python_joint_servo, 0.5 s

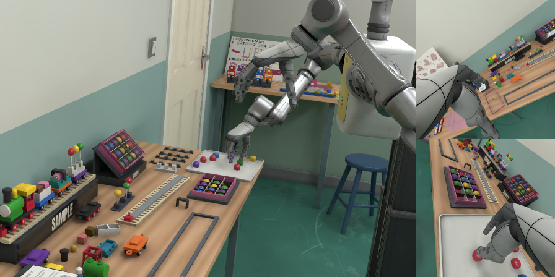R joints 25 83 -76 116 17 -13 47, 459 -373 54, 1 1 -100, 78 63 1, 18, tips 15 27 134, 17 75 136, 7 47 80, -11 43 71. L joints -27 77 70 133 96 -96 26, 349 540 506, 0 0 -100, -100 0 0, 104, tips 9 10 133, 25 -112 135, 6 -113 135, -11 -113 131. Torso joints 834. Base. Camera 324 1904 802, 11 -95 -28, -99 -13 8
right.servo_j([0.430, 1.452, -1.334, 2.019, 0.304, -0.225, 0.824])
right.gripper.move(0.018)
right.move_thumb(0.015, 0.027, 0.134)
right.move_index(0.017, 0.075, 0.136)
right.move_middle(0.007, 0.047, 0.080)
right.move_ring(-0.011, 0.043, 0.071)
left.servo_j([-0.479, 1.340, 1.229, 2.317, 1.669, -1.673, 0.457])
left.gripper.move(0.104)
left.move_thumb(0.009, 0.010, 0.133)
left.move_index(0.025, -0.112, 0.135)
left.move_middle(0.006, -0.113, 0.135)
left.move_ring(-0.011, -0.113, 0.131)
torso.move(0.834)
base.move(0.000, 0.000, 0.000)

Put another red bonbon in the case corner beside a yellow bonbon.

right.servo_j([0.439, 1.486, -1.368, 1.988, 0.335, -0.161, 0.798])
right.gripper.move(0.017)
right.move_thumb(0.015, 0.028, 0.134)
right.move_index(0.016, 0.074, 0.136)
right.move_middle(0.007, 0.047, 0.081)
